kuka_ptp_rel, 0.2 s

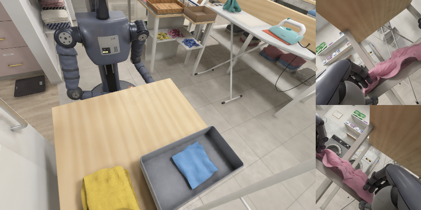R joints 26 14 -97 84 -71 -70 112, 434 79 467, 75 25 -62, 59 19 79, 23, tips 15 25 124, 21 62 126, 4 65 125, -12 66 122, -28 68 109. L joints -25 2 12 96 -45 26 49, 440 261 466, 78 -11 -62, -62 8 -78, 26, tips 16 -25 124, 21 -66 125, 4 -65 125, -13 -66 121, -28 -68 110. Torso joints 428. Base. Camera 1006 -160 1389, -52 36 -77, 44 89 12

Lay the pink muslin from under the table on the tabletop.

R: PTP_REL {A1 -0.06, A2 0.34, A3 0.06, A4 0.82, A5 0.08, A6 -0.13, A7 -0.51}
R: GRIP(15.1)
R: SET_thumb({thumb_x 0.1, thumb_y 2.6, thumb_z 0.1})
R: SET_index({index_x 0.0, index_y -4.0, index_z 0.0})
R: SET_middle({middle_x 0.0, middle_y -3.4, middle_z 0.0})
R: SET_ring({ring_x 0.0, ring_y -3.4, ring_z 0.0})
R: SET_little({little_x -0.1, little_y -3.2, little_z 0.0})
L: PTP_REL {A1 -0.48, A2 0.17, A3 -0.08, A4 0.70, A5 0.02, A6 -0.29, A7 0.26}
L: GRIP(18.8)
L: SET_thumb({thumb_x -0.9, thumb_y -1.9, thumb_z 0.0})
L: SET_index({index_x 0.0, index_y 2.7, index_z 0.0})
L: SET_middle({middle_x 0.0, middle_y 3.4, middle_z 0.0})
L: SET_ring({ring_x 0.0, ring_y 2.6, ring_z 0.0})
L: SET_little({little_x -0.8, little_y 3.9, little_z 0.0})
